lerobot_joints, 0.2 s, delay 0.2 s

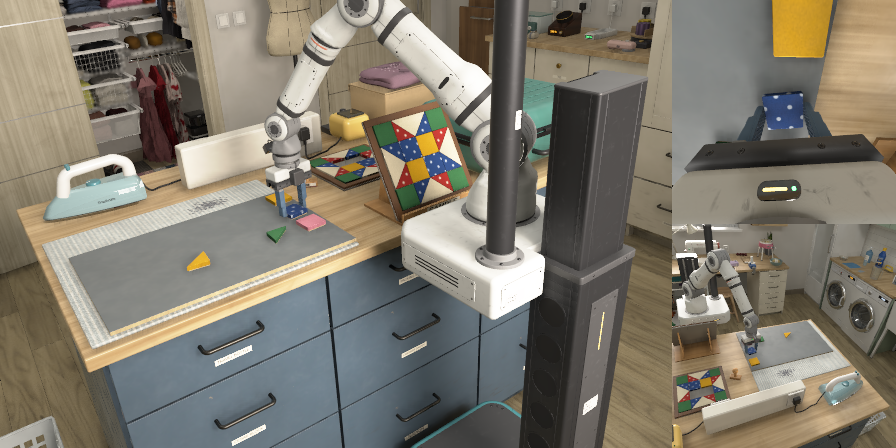R joints -29 41 104 0 34 21, 526 259 25, 0 0 -100, 14 -99 0, 54. Torso joints 594. Base. Camera -754 918 683, 76 -47 -45, -55 -83 -8
{"j1.pos": -29.0, "j2.pos": 41.2, "j3.pos": 104.3, "j4.pos": 0.1, "j5.pos": 34.5, "j6.pos": 21.1, "grip.pos": 49, "t1.pos": 593.5, "forward.pos": 0.0, "left.pos": 0.0, "turn_left.pos": 0.0}

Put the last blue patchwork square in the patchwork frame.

{"j1.pos": -28.8, "j2.pos": 39.8, "j3.pos": 104.4, "j4.pos": 0.1, "j5.pos": 35.7, "j6.pos": 20.9, "grip.pos": 45, "t1.pos": 593.5, "forward.pos": 0.2, "left.pos": 0.0, "turn_left.pos": 0.0}
